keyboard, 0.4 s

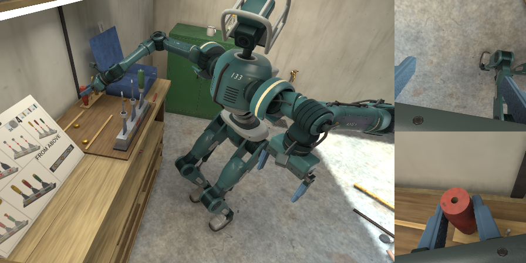R -513 620 1028, -80 57 -19, -23 0 97, 32. L 277 437 386, 0 100 0, -55 0 83, 110. Base. Camera 1481, 8 61 79, 99 -13 0

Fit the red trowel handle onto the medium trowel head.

R> d1 r28 x31
